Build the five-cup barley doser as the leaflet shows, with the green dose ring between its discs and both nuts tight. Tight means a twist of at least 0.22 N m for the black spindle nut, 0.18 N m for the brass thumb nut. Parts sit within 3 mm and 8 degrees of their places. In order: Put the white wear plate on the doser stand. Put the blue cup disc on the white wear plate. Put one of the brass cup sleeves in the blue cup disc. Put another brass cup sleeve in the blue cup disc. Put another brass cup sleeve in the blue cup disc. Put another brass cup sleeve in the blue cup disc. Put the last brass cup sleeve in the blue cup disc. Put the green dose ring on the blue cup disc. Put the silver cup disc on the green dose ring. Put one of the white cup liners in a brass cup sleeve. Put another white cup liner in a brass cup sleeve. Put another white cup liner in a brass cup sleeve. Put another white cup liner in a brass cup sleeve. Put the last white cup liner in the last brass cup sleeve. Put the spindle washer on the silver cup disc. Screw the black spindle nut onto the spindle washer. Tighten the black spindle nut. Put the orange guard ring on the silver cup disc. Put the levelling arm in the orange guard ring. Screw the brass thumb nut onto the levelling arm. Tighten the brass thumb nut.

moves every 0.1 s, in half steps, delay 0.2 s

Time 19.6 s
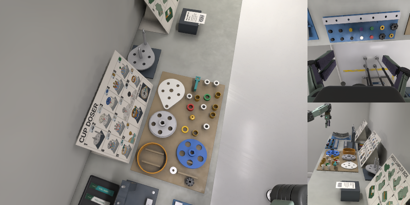C567 R524687173500600500534500594120e583650237

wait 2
B501498500
B503495500
B504492500
B505489500
B506487501
B508485501
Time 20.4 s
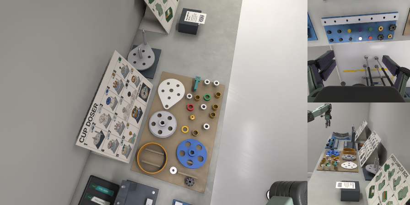C567 R524687176500600500534500594120e583650240

B509483501
B510480500
B510478500
B512476501
B513474501
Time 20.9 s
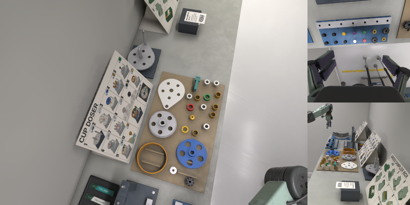C567 R523687187500600500534500594120e582650251

B514472501
B515470501
B516468501
B517466501
B518464501
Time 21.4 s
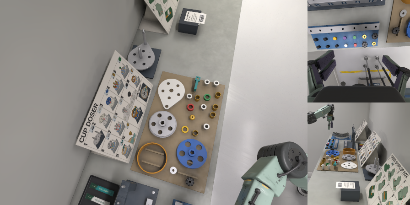C567 R521687203500600500534500594120e579650268

B518464502
B519462502
B520460501
B521458501
B521458501
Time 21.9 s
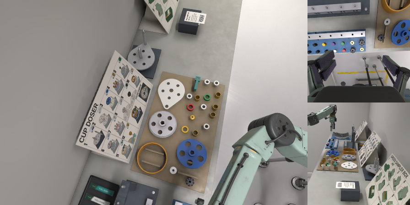C567 R518687224500600500533500594120e576650289

B521457502
B522456502
B523454502
B523455501
B523454501
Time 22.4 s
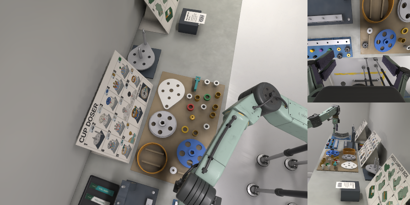C567 R515687250500600500533500594120e573650315

B523454501
B523454502
B523454502
B523454502
B523454501
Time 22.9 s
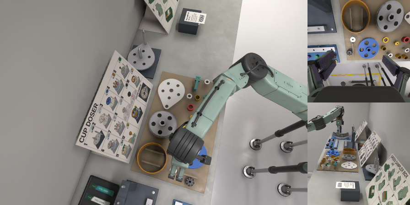C567 R511687276500600500532500595120e569650342

B523454501
B522455501
B522455502
B522456502
B521457501
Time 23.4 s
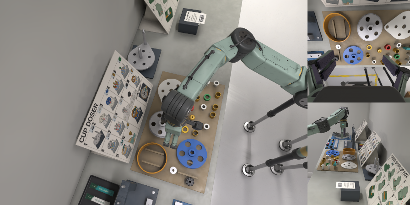C567 R508687303500600500532500595120e565650368

B521458501
B521459502
B519462502
B518463501
B518463501
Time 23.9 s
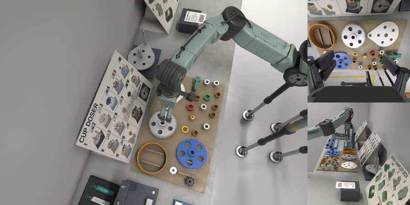C567 R504687326500600500531500595120e561650392

B518465501
B517466501
B516468501
B515470501
B514473501
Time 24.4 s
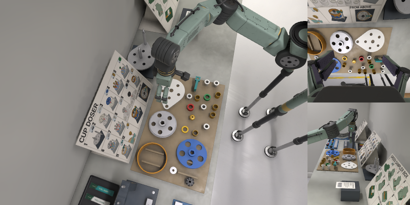C567 R501687346500600500531500595120e558650412

B512475501
B511477501
B510479501
B510481500
B508484500
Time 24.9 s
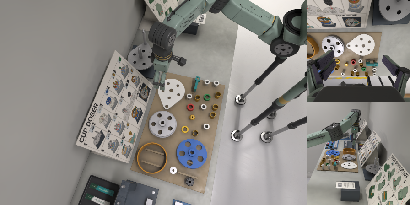C567 R499687360500600500531500595120e556650427

B507486500
B506489501
B504492501
B503494500
B502496500
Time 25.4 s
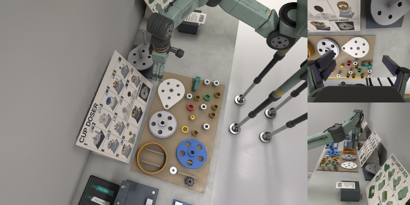C567 R498687368500600500530500595120e554650434

hold
hold
hold
hold
hold
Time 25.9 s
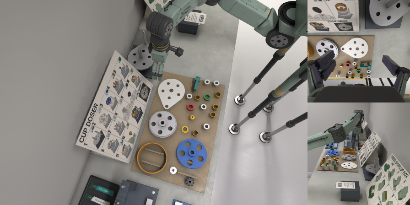C567 R498687369500600500530500595120e554650435

R505510489498504499477
R510524478498512496500
R513546470493528488500
R515566467488546482500
R515578467483562479500e490546515
R514582468479570478500e495550528
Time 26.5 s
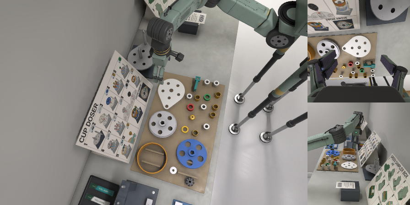C567 R500694364505600496544501590106e552656435

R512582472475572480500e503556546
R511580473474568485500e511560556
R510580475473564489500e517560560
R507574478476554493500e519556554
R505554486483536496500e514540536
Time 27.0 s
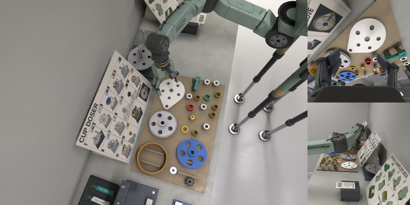C567 R504716356512595470589503545097e553670446

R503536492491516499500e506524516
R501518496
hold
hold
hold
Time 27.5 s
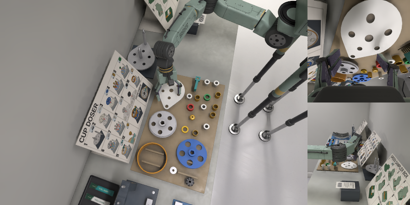C567 R505727353506591458597504524097e555676451

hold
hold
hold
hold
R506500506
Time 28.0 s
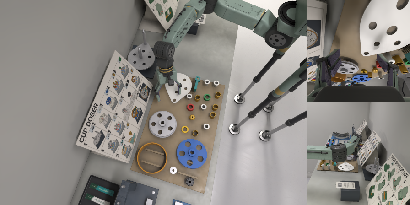C567 R505727353506591458597504524097e555676451

R511500512
R512500515
R511500512
hold
hold
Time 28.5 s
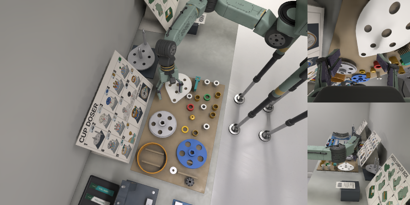C567 R507727355506591458597505524097e557676454

R500500500
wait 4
R514500512
R529500522
R534500528498498499500
R530500523e521496526
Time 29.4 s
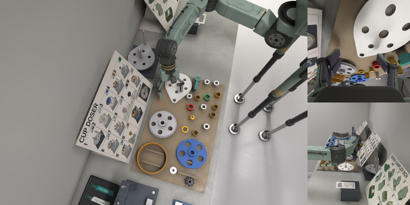C567 R508727357506591458597504524097e558676455

R517500514e513496516
Re504500505
hold
hold
hold
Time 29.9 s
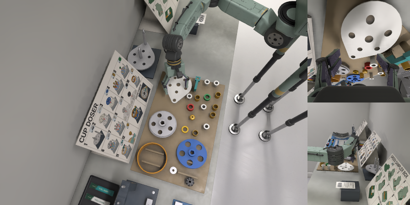C567 R514727361507590458597504525097e562676461

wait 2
R500512500
R500526500
R500528500500498500500
R500522500
R500516500
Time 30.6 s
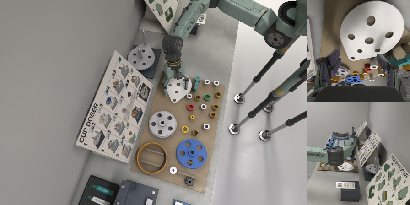C567 R514730361507590458597504525097e562679461

R500512500
hold
R500502500500500500494
R502500501
R504498501500500500481
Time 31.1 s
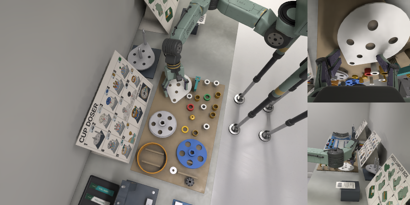C567 R514734361508590458596504526097e562680461

hold
hold
R500500500
hold
hold
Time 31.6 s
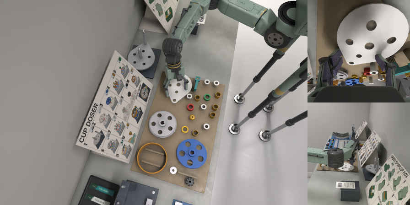C567 R515733362508590458596504526090e562680461

R500490500
R500478500e503480502
R502462501e501472498
R503450499502496501500
R507440497500480500500
R512436496501462498500
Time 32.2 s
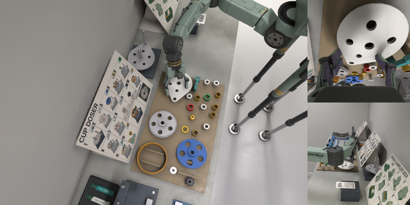C567 R515727362507590458596504526090e562677461

R518450498501446498500
R523472499500436500500
R523484501500432500500e476500464
R521486505501434498500
R518486510501434498500
